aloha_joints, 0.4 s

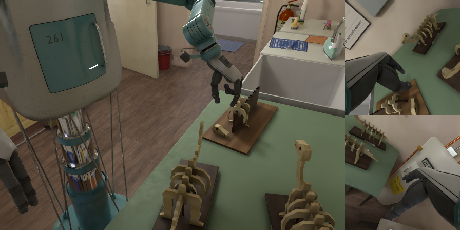R joints 10 42 0 133 36 -95 27, 401 -315 1098, 0 0 -100, 100 0 0, 96, tips 15 -12 123, 21 106 124, 4 106 125. L joints 75 54 -90 113 38 -73 82, 492 254 1053, 0 0 -100, -97 -23 0, 17, tips 15 -24 125, 15 -69 126, 7 -44 74. Torso joints 457. Base. Camera 825 -382 1446, -55 64 -53, 76 65 0
[1.303, 0.943, -1.563, 1.971, 0.662, -1.276, 1.423, 0.18, 0.015, -0.024, 0.125, 0.015, -0.069, 0.126, 0.007, -0.044, 0.074, 0.170, 0.738, 0.001, 2.321, 0.630, -1.650, 0.478, 1.00, 0.015, -0.012, 0.123, 0.021, 0.106, 0.124, 0.004, 0.106, 0.125, 0.457, 0.000, 0.000, 0.000]

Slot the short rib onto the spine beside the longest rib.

[1.294, 1.224, -1.584, 1.959, 0.741, -0.990, 1.166, 0.18, 0.015, -0.024, 0.125, 0.015, -0.069, 0.126, 0.006, -0.044, 0.074, 0.172, 0.738, 0.000, 2.321, 0.629, -1.651, 0.478, 1.00, 0.015, -0.012, 0.123, 0.021, 0.106, 0.124, 0.004, 0.106, 0.125, 0.456, 0.000, 0.000, 0.000]
